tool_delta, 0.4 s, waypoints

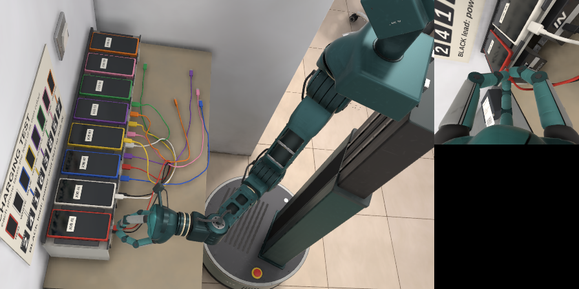R -72 1086 325, -89 46 1, 45 89 -5, 4, tips 0 -3 147, 12 7 152, -12 7 152. Base. Camera 1228, 15 87 47, 99 -17 0

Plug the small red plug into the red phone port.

R500497504501500500496t500500499i486492492m514492492 B500500500
